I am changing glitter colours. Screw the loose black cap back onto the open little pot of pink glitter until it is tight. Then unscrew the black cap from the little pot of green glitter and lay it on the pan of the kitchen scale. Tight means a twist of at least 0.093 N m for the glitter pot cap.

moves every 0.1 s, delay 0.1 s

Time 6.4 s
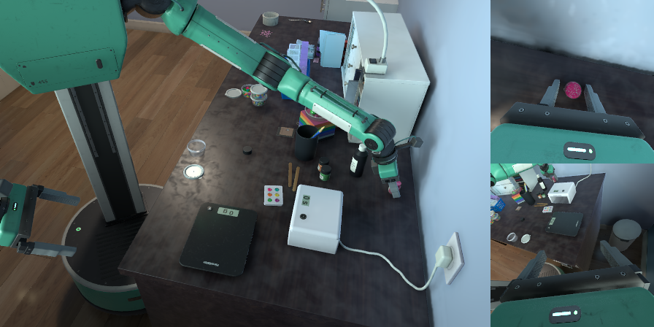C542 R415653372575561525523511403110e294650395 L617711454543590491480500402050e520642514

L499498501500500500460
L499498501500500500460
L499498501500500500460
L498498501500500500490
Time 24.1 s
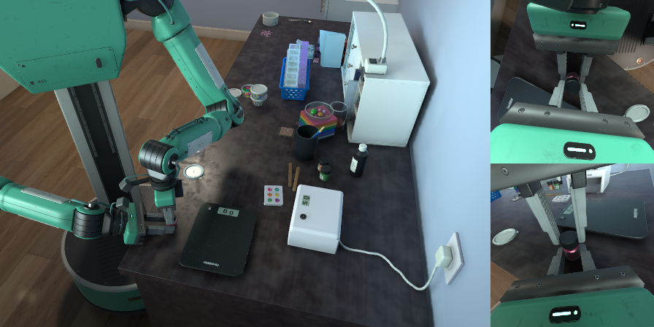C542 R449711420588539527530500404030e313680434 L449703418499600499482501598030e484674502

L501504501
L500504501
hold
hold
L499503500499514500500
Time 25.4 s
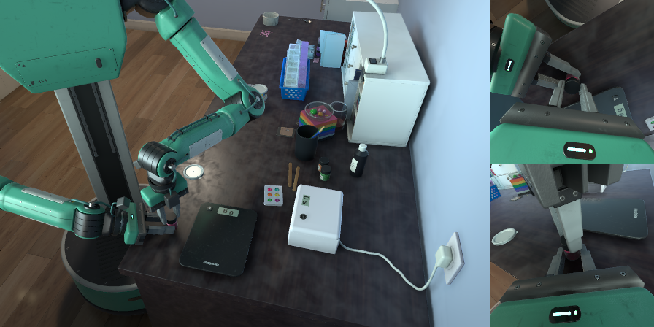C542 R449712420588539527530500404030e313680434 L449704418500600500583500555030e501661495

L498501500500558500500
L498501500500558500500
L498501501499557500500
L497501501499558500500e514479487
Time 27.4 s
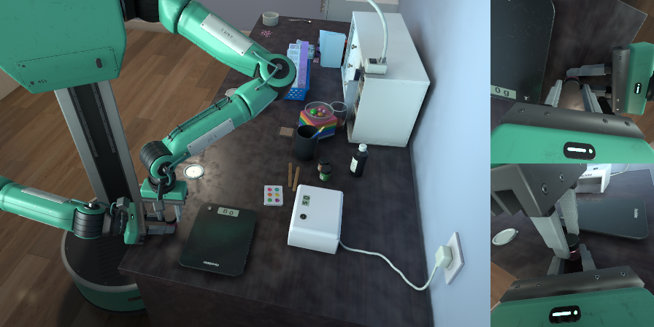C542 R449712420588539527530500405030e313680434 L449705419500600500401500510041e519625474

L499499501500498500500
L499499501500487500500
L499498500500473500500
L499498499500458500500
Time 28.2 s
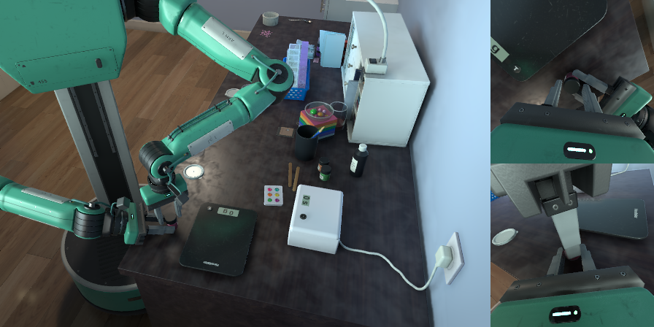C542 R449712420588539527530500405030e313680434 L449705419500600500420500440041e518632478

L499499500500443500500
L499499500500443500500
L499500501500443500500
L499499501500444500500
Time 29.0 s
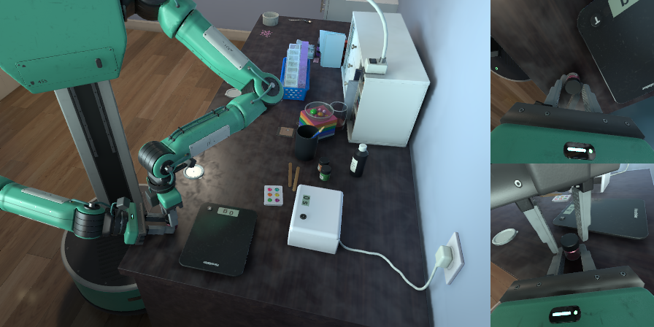C542 R449712420588539527530500405030e313680434 L449705419500600500565500424041e512646486

L499499501500443500500
L499499501500444501500
L499499501500444501500
L499500501500444500500
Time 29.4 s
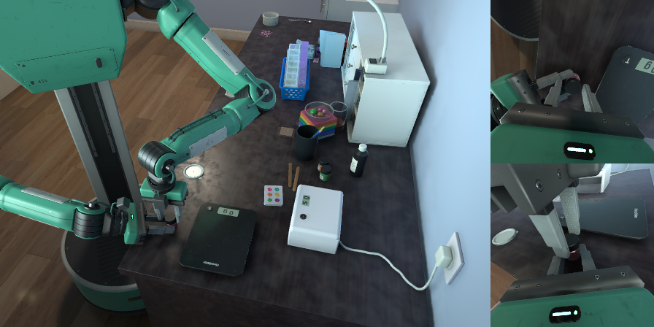C542 R449712420588539527530500404030e313680434 L449705419500600500600500496041e507654491

L499500500500443500500e482519509
L499499500500443500500
L500499500500443500500
L499500501500444500500
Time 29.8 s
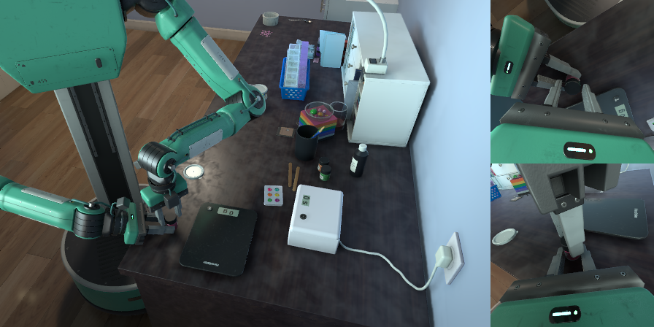C542 R449712420588539527530500405030e313680434 L449705418500600500571500570041e499662496

L500500501500445500500
L500499501499452500500e476517508
L500499501499463500500
L499499500500479499500
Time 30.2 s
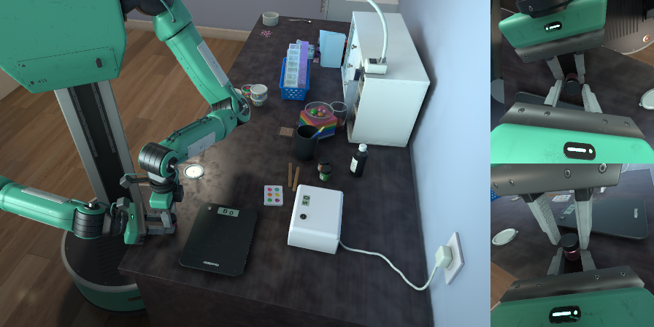C542 R449712420588539527530500405030e313680434 L449705419500600500502500600041e488671500

L499500500
hold
L500499501500501500492
hold
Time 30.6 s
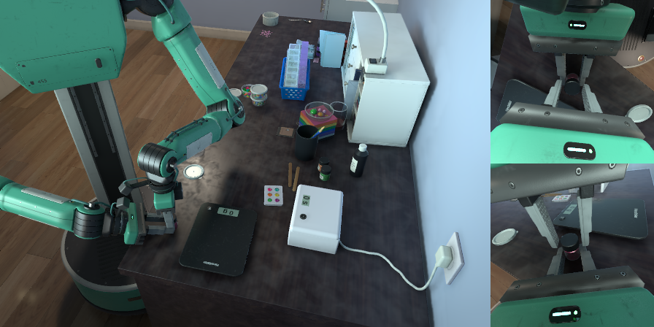C542 R449712420588539527530500405030e313680434 L449705419501600500483500599041e485673501

L499499501499500500492
L499499500499500500492
L499499501500500500500
hold
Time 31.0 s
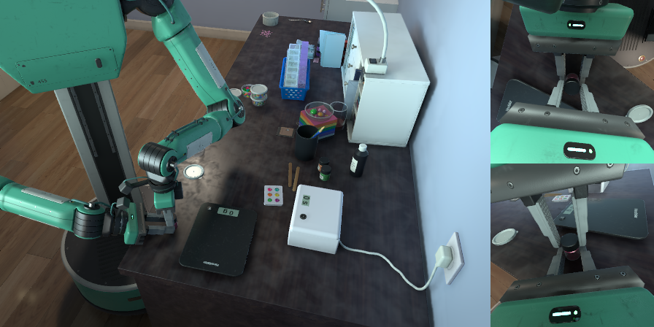C542 R449712420588539527530500405030e313680434 L449705419500600499484501599031e485673501

L499499501500502500500
L499499500500514500492
L499499501500528500500
L499500501500542500500
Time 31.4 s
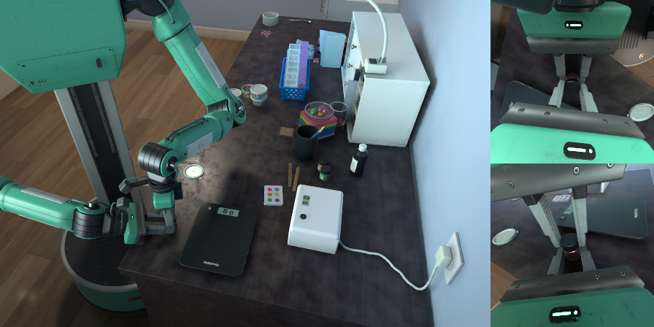C542 R449712420588539527530500405030e313680434 L449705419500600500491500600031e486672501

L499500501500552499500e529479488
L499499501500557499500
L499499500500557499500
L499499500500557499500
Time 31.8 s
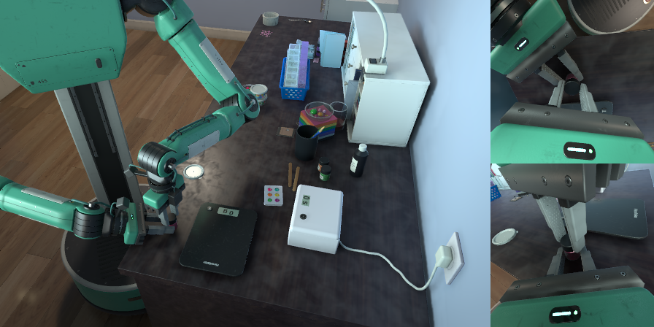C542 R449712420588539527530500404030e313681434 L449705419500600499558500582031e497664497

L499499501500558499500
L499499501500558499500
L499499500500558499500
L499500500500558499500
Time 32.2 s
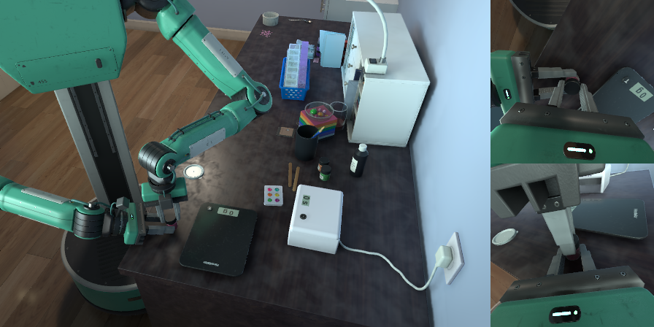C542 R449712420588539527530500404030e313681434 L449705419500600499599500512031e506656492

L499500500500557499500
L499500501500557499500
L498500501500556499500
L498500501499549499500e509482488
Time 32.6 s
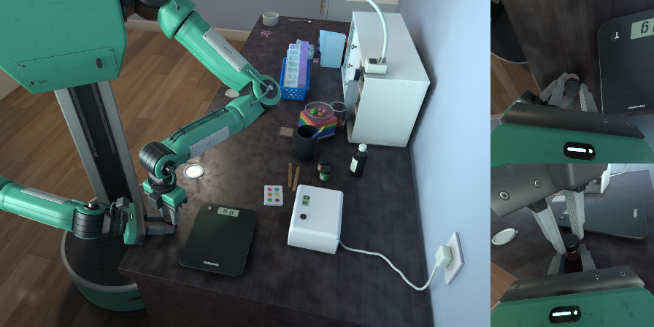C542 R449712420588539527530499404030e313681434 L449705419500600500576500435031e511648487

L498500500499538500500
L499499500499522500500
hold
L498499501
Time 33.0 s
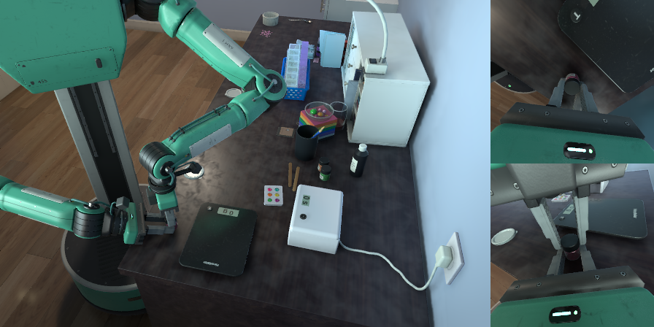C542 R449712420588539526529499404030e313681434 L449705418500600500532500405031e514642484

hold
hold
Le492514507
Le485527515
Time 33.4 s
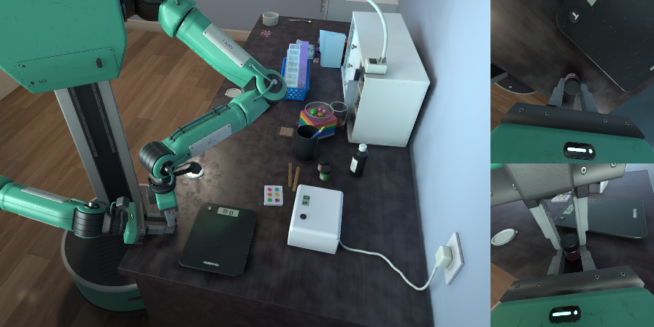C542 R449712420588539526529499404030e313681435 L449705419500600500531500405031e514642484

Le480533519
Le477533519
Le474533518
L499500500e472532517
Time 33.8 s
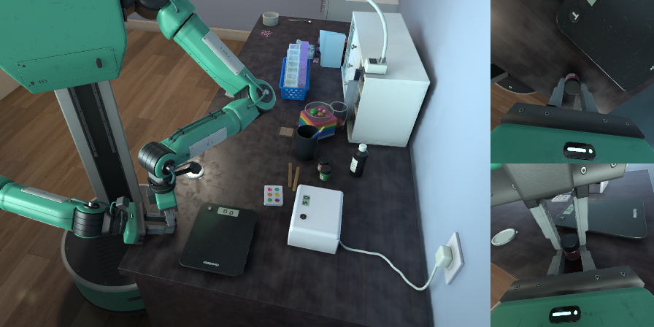C542 R449711420588539526529499404030e313681434 L449705419500600500531500405031e507654491

Le469530516
Le466529516
Le464528515
L500500501e464526513
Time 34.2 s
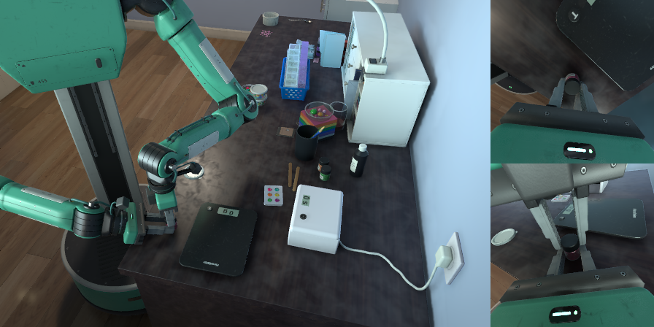C542 R449711420588539526529499404030e313680434 L449705418500600500531500405031e495666498

Le476517508
hold
hold
R500499501500499500516 L500499501500501500490
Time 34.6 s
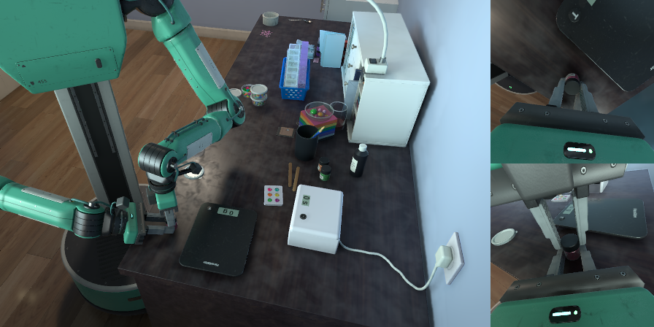C542 R449712420588539526529499404030e313681434 L449705419500600500531500405031e485673501

hold
hold
hold
R499500501500500500520
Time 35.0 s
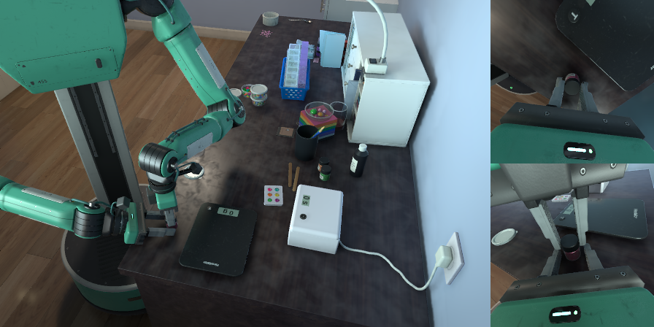C542 R449712420588539527529499404046e313681434 L449705419500600500530500405031e485673501

L500497500
L499492501
R499499500 L501484501499500499500e506495495
L505478501498500498500e517489494
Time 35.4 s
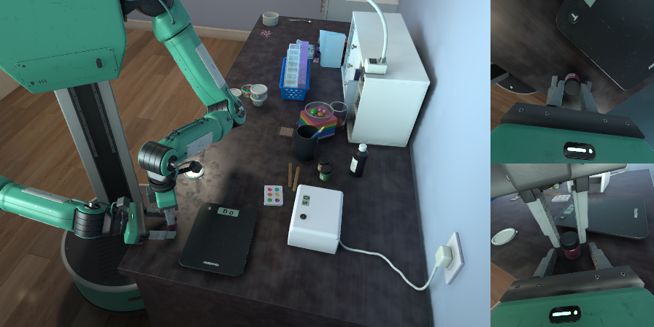C542 R449712420588539527529499404066e313681434 L449703419500600500530500405031e485673501

L517475502494499497500e533478499
R500499501 L530476504490496496500e541474512
L545479506486492494500
L556483508482489491500
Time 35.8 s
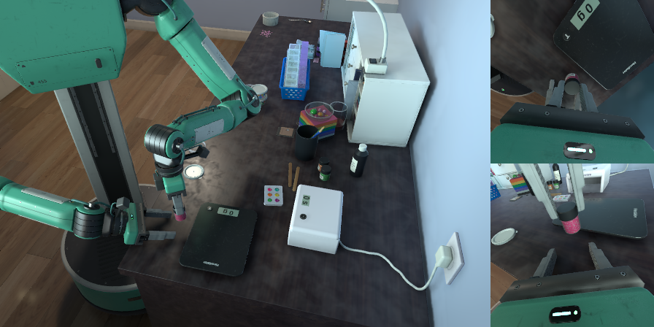C542 R449712420588539527529500404066e313680434 L458694419506599489533488406031e497666502

L562485510482486491500
L564485510484484492500
L564486511488483494500
L562487512492483497500e515478534
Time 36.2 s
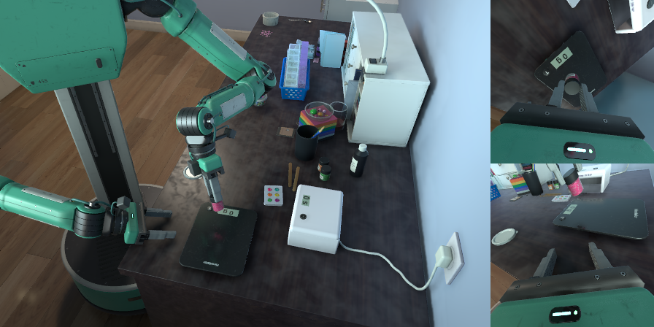C542 R449712420588539527529499404066e313681434 L484688424521593469549462421031e509655521

L562487513496483499500e509483528
L561488513498484501500e508483522
L562489514498483501500
L562491514498483501500
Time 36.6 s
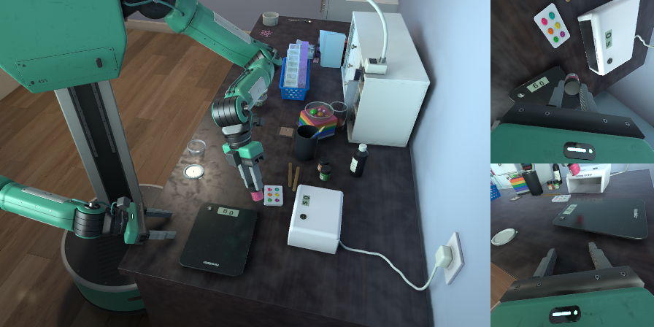C542 R449712420588539527529499404066e313680434 L511683429529591470566458437031e514647534

L562492513499483501500
L562493513499483501500
L562493513498484501500
L562493513498485500500e504492504
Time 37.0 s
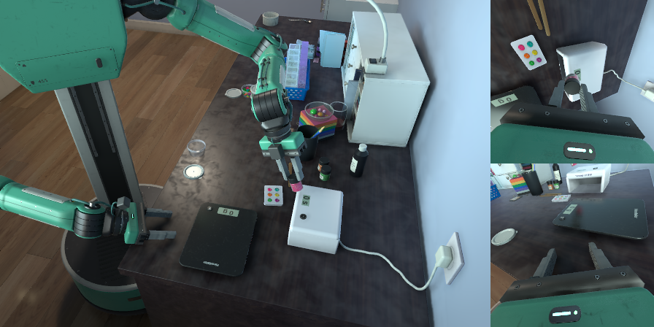C542 R449712420588539527529500404066e313680434 L537680435534591476580458457031e519638540

L562493514499486500500
L562495514501489499500
L561496513503493500500
L560499514504496501500
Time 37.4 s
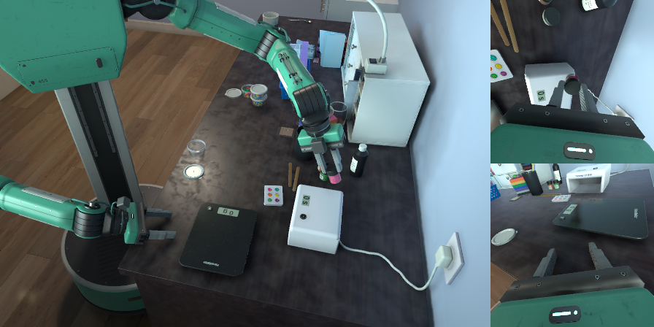C542 R449712420588539527529499404066e313680434 L564678440538591482586459472031e521634541

L558506515505499504500
L556514516506500508500
L552521516506500512500
L548524515506500514500
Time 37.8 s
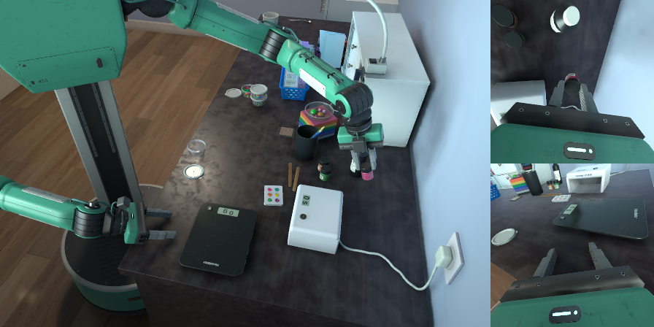C542 R449712420588539527529499404066e313680434 L589683447529595490591469471031e524631534

L541526513506500513500
L534526511505500511500
L525526509504500509500
L515524506503501506500
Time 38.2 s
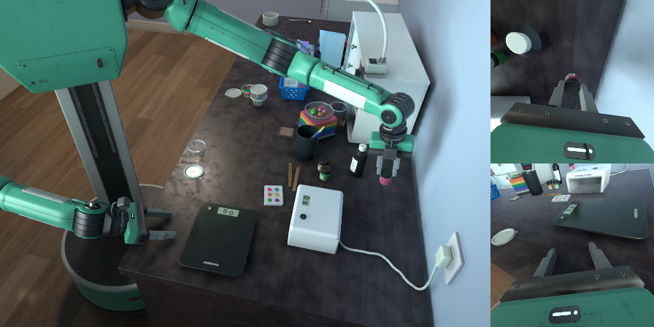C542 R449712420588539527529499404066e313680434 L606694452510599496595489470031e526631514

L506521502
L501516501
L499509500
L498503500500500500500
